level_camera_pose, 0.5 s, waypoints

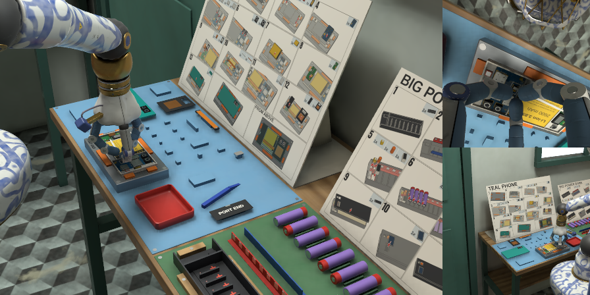R -202 678 1044, 0 100 1, -42 0 91, 8, tips 0 -14 132, 10 6 131, -10 6 131. Base. Camera 717, 0 53 85, 100 0 0
R450670511500600501458500591008t500500500i500500500m500500500 B500500500

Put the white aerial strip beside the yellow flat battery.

R450671511500600501457500590013t500499501i503502502m497501502
